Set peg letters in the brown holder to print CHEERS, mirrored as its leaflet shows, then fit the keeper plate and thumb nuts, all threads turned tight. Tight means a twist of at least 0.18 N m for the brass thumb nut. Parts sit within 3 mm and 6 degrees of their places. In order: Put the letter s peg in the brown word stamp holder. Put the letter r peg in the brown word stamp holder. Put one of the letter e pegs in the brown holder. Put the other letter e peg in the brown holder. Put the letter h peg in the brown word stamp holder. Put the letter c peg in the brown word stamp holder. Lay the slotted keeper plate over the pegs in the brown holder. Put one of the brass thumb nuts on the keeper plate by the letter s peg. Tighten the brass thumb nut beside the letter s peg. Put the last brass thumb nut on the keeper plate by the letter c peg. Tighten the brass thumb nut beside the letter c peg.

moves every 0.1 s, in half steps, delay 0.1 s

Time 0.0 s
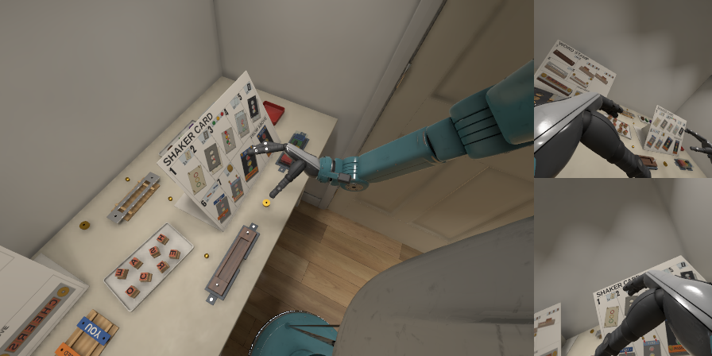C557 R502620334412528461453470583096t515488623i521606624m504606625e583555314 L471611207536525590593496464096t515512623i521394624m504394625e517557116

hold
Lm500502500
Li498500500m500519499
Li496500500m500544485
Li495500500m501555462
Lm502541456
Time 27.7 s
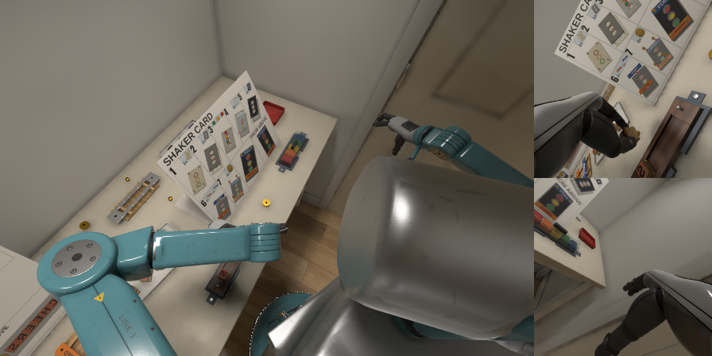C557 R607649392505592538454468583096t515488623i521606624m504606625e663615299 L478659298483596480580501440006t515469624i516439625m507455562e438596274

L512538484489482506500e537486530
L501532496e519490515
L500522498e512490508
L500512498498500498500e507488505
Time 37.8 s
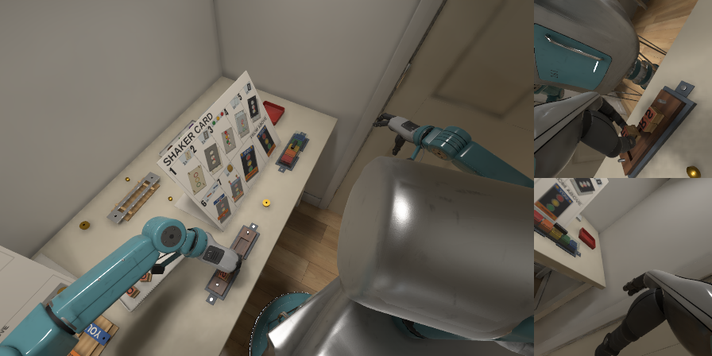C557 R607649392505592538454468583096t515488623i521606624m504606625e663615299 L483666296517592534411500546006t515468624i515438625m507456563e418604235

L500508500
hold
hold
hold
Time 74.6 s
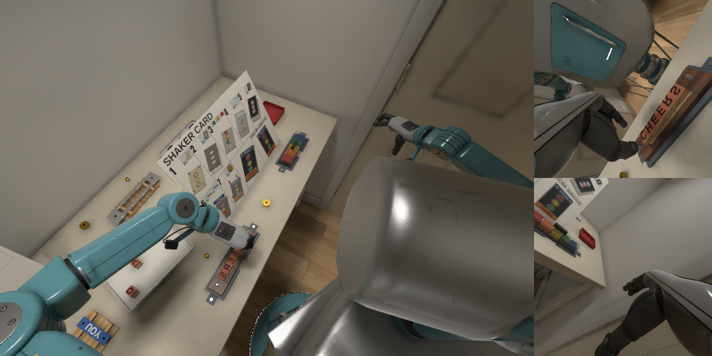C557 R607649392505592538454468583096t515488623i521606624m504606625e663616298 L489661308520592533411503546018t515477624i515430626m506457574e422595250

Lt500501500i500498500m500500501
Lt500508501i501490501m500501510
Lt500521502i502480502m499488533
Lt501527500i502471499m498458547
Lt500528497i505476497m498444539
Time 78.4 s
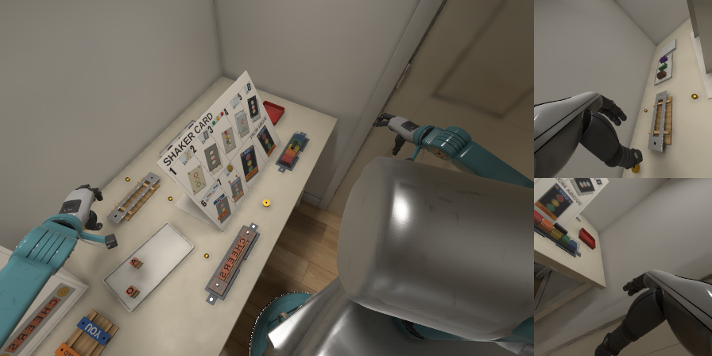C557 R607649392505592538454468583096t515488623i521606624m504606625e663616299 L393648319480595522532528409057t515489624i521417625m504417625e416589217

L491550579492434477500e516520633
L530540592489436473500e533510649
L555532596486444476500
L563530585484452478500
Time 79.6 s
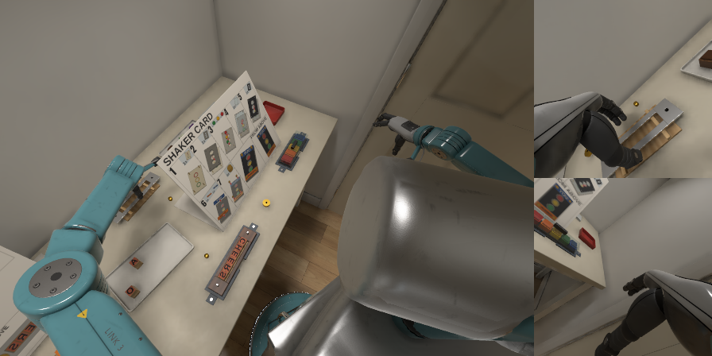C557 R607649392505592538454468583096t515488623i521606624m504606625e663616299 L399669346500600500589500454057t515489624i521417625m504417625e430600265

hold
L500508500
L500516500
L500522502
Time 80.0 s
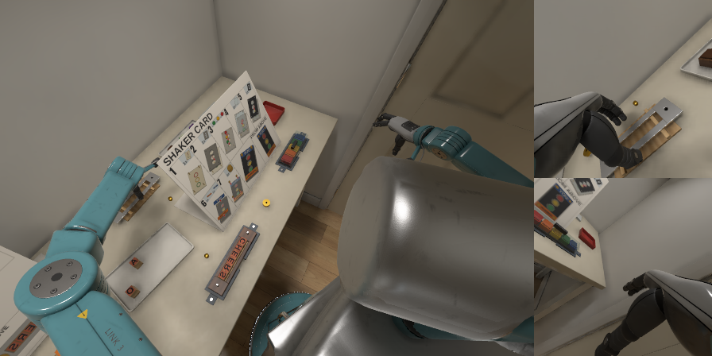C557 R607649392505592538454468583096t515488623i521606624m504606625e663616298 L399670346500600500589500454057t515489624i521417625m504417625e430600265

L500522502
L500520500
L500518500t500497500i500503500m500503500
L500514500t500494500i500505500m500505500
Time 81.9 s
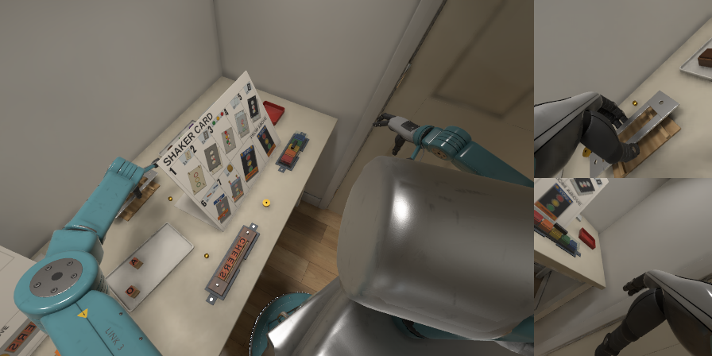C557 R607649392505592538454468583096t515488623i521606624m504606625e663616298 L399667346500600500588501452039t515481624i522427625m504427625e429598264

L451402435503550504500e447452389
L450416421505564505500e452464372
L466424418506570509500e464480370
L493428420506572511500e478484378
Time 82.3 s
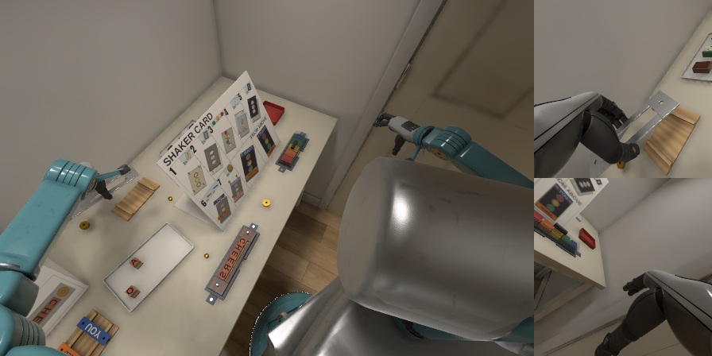C557 R607649392505592538454468583096t515488623i521606624m504606625e663616298 L391647334496600503568505427039t515481624i522427625m504427625e419588243

L522438425506572513500
L549448431507572515500
L574456433505570517500
L593462436503570520500
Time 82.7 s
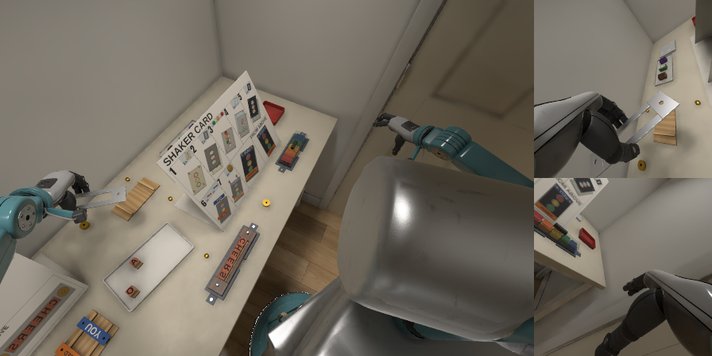C557 R607649392505592538454468583096t515488623i521606624m504606625e663616298 L394634319490599511521513403039t515481624i522427625m504427625e416586219

L608466440503570520500
L614476445501570520500
L617486450497570519500
L616500456493570517500
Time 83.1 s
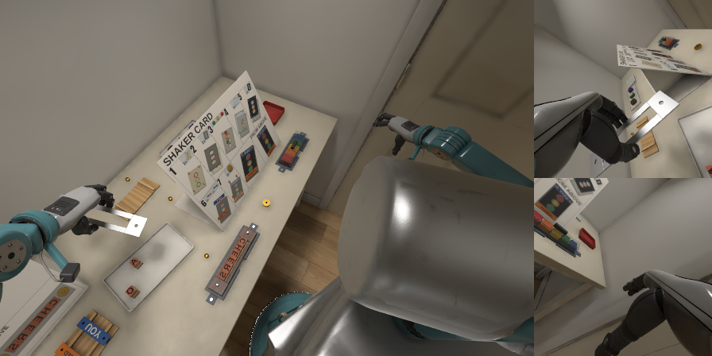C557 R607649392505592538454468583096t515488623i521606624m504606625e663616298 L415626306482596521470515406039t515481624i522427625m504427625e418588203

L613512463488572516500
L613524471484572515500e492490528
L610534478482570511500e490490548
L607544484479570508500e487492567
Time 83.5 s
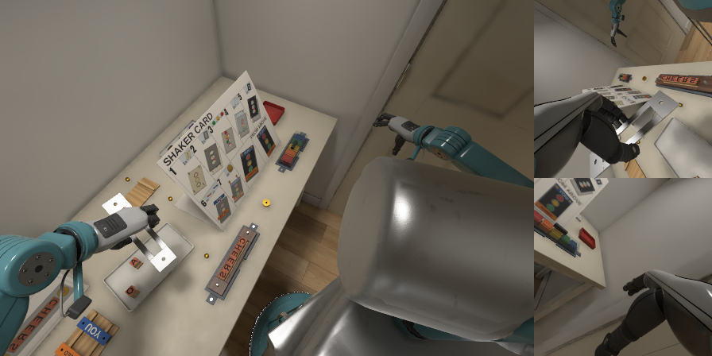C557 R607648392505592538454468583096t515488623i521606624m504606625e663616299 L439628298481595524427503432039t515481624i522427625m504427625e418588202

L604554489476570504500e488492587
L600560493476570502500
L599564496475568498500
L597568498477568496500
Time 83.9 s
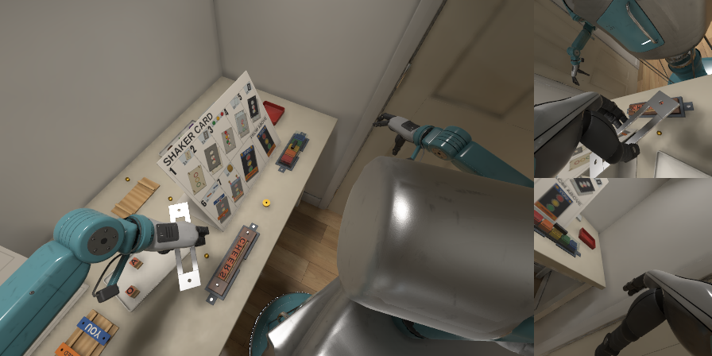C557 R607648392505592538454468583096t515488623i521606624m504606625e663616299 L461639295487598517403491477039t515481624i522427625m504427625e416586219

L595570500479568493500
L589570499481564493500
L581568499485558492500e538540609
L559562498489542494500e533534580
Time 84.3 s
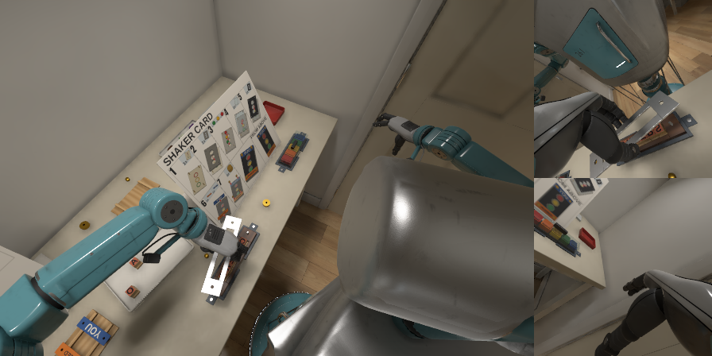C557 R607649392505592538454468583096t515488623i521606624m504606625e663616299 L481654294496600505404495527039t515481624i522427625m504427625e420593245

L528552499495522497500e521530541
L508540499e508522513
L502526500
L502514500500500500500
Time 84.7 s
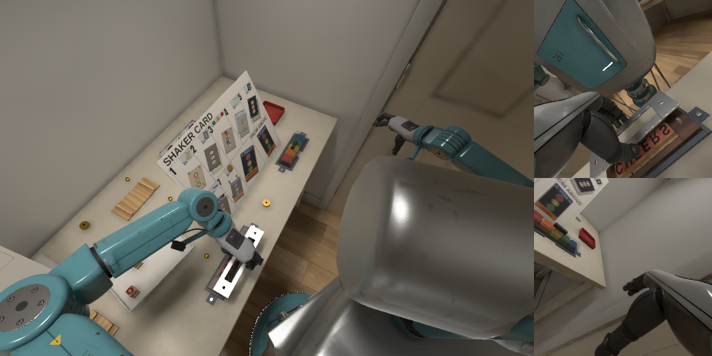C557 R607648392505592538454468583096t515488623i521606624m504606625e663616299 L489665294500600500411500546039t515481624i522427625m504427625e425600256

L500506502
hold
hold
L500500500
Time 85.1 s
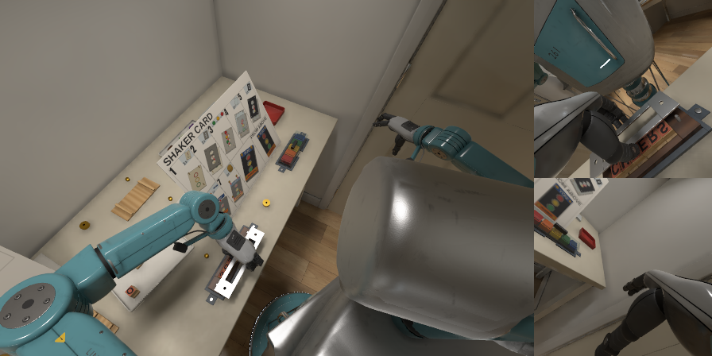C557 R607649392505592538454468583096t515488623i521606624m504606625e663616299 L489667294500600500411500546039t515481624i522427625m504427625e425601257

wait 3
L498500500
L494500503
L491502506
L489502506
L487504504
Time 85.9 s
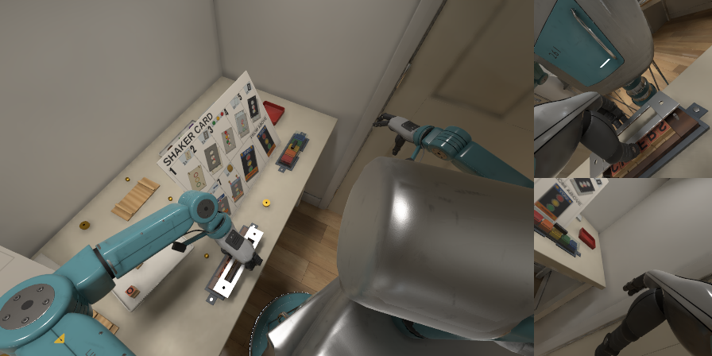C557 R607649392505592538454468583096t515488623i521606624m504606625e663616299 L488667294500600500411500546039t515480624i522427625m504427625e425601256

L488502504500500498500
L490502504
L491502506
L489502506502500500500
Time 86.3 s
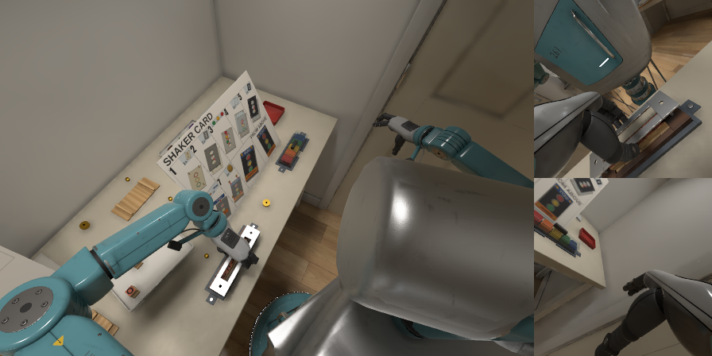C557 R607649392505592538454468583096t515488623i521606624m504606625e663616299 L486668295501600500411500546039t515481624i522427625m504427625e425601256

L491502506
L492502503
L494504503
L496506503
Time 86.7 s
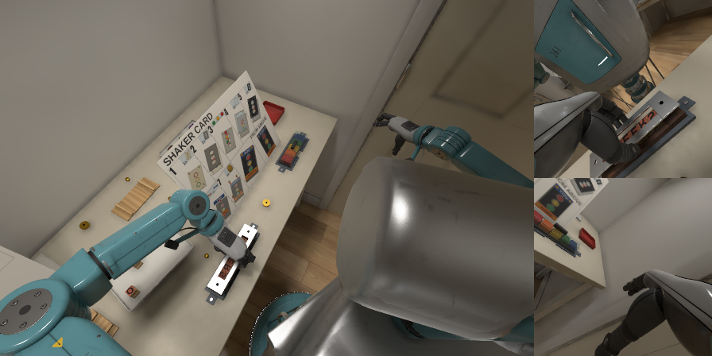C557 R607649392505592538454468583096t515488623i521606624m504606625e663616299 L484668296501600501411500546039t515481624i522427625m504427625e425602255

L498506500
L500508500
L500510500
L500510500
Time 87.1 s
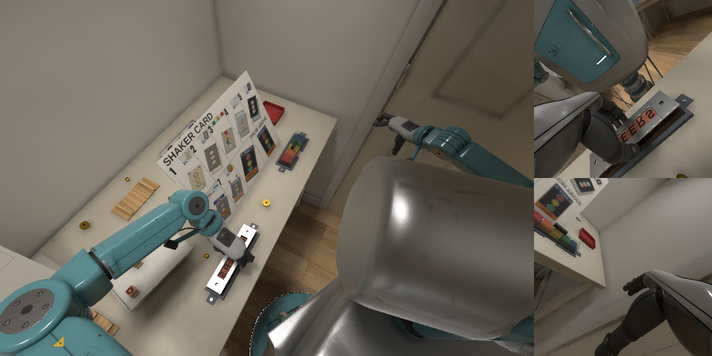C557 R607649392505592538454468583096t515488623i521606624m504606625e663616299 L483670297501600501411500546039t515481624i522427625m504427625e425603255

L500512500
L502512500
L502512500
L500510500
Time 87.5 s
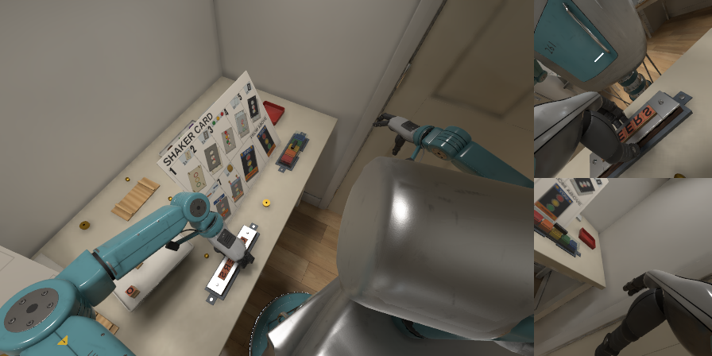C557 R607649392505592538454468583096t515488623i521606624m504606625e663616299 L483672297501600501411500546039t515481624i522427625m504427625e425604255

L500510500
L500508500
Li498512497m501507498
L500500500
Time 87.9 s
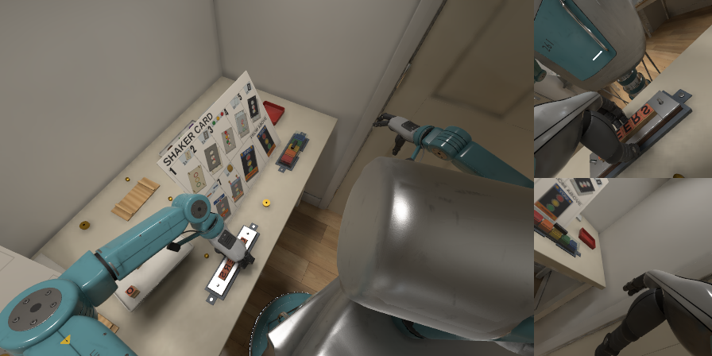C557 R607649392505592538454468583096t515488623i521606624m504606625e663616299 L483674297501600501411500546038t515481624i522427625m504427625e425605255

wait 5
L500500500t500490498i500506499m500503499
Lt500499500i500501500m500501500
Lt500501500i500499500m500499500
Lt500501500i500498500m500498500
Lt500501500i500498500m500498500
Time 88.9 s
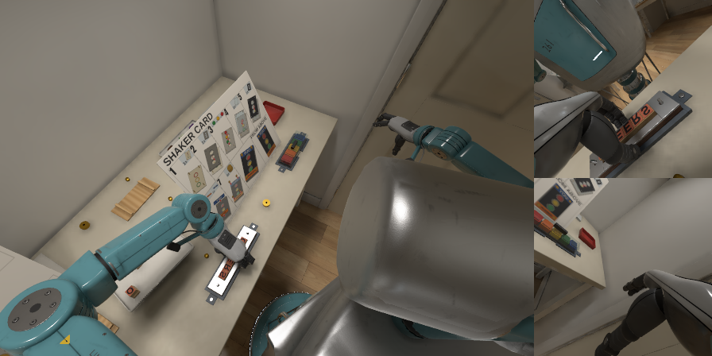C557 R607649392505592538454468583096t515488623i521606624m504606625e663616299 L483674297501600501411500546041t515483624i520426625m505426625e425605255

L500494500t500502500i500498500m500497500
L500476500t500507500i500493500m500493500
L500456500m500493500
L500450500t500504500i501494500
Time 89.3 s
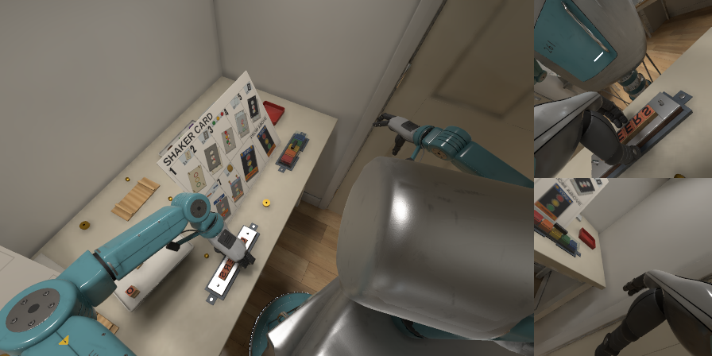C557 R607649392505592538454468583096t515488623i521606624m504606625e663616299 L483672297501600501411500546048t515485624i520423625m505422625e425604255

L500454500
L500472500
L500488500
hold
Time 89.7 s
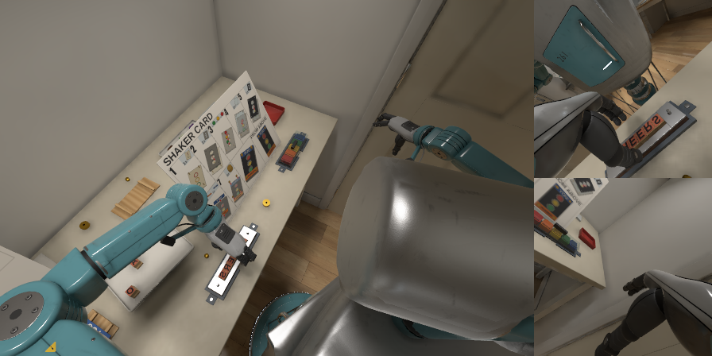C557 R607649392505592538454468583096t515488623i521606624m504606625e663616299 L483663297501600501411500546057t515489624i521417625m505417625e424600254

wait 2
Lt500501500i500499500
Lt500506501i499493501m499510497
Lt500513501i497485501m500529481
Lt500519499i495484500m501536462
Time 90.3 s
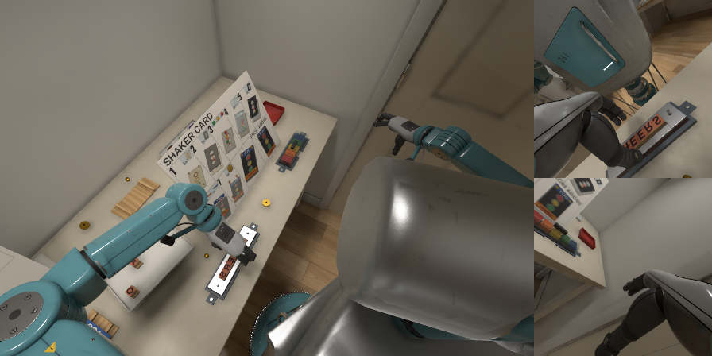C557 R607649392505592538454468583096t515488623i521606624m504606625e663616299 L483662297501600501411500546059t515491624i521415625m504419624e424600254

Lt500517498i495485498m502527459
hold
hold
Lm500501494
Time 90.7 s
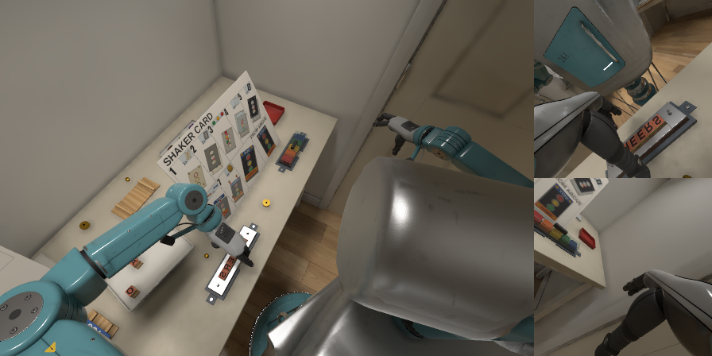C557 R607649392505592538454468583096t515488623i521606624m504606625e663616299 L483662297501600501411500546070t515511623i515396624m506456581e424600254

Lm500500495
Lm500499496
hold
hold
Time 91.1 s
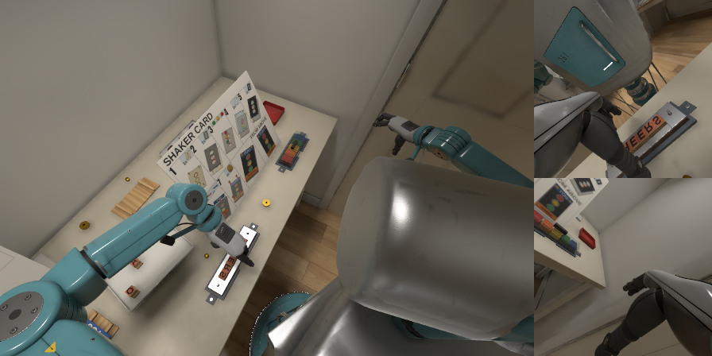C557 R607649392505592538454468583096t515488623i521606624m504606625e663616299 L483662297501600501411500546071t515512623i515396624m506456574e424600254

L496500501500496500500t500497501i500502501
L478496504505484503500t500489501i500507501
L459492507513470506500t500484501i500512501e478484451
L437488509519454507500i500512500e469478422
L423488511523442506500t500489500i500511500e470482404
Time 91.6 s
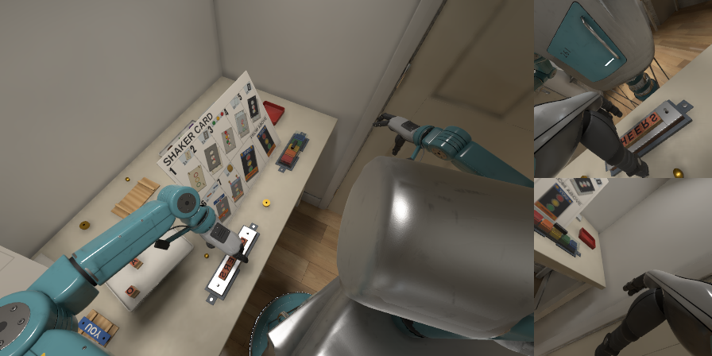C557 R607649392505592538454468583096t515488623i521606624m504606625e663616299 L479662298498600505407497536057t515502625i515404626m506456574e422598249

L413486512525436504500t500488500i500511500e474486391
L409486515527434502500t500486500i500512500e482490391
L409490515526434498500t500488500i500511500
L407490515526434496500t500498500i500502500
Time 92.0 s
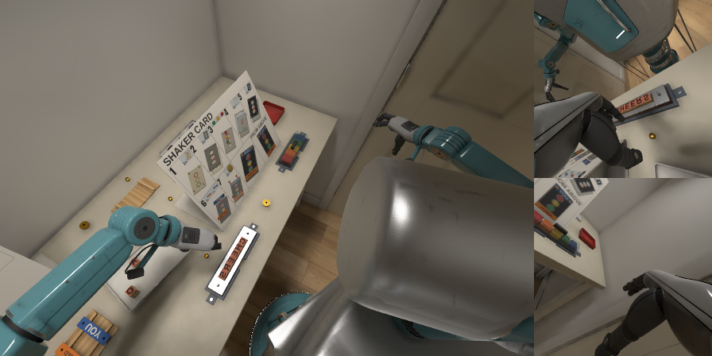C557 R607649392505592538454468583096t515488623i521606624m504606625e663616298 L461659301489597520401491490035t515487624i515419626m506456574e416595228

L405492516523432494500t501493499i501508499m500500498
L405494516523432492500t500499500i500504500m500500501
L404496518521432490500t500497500i500503500m500500501
L402496518520432489500t500495499i500505499m501500500
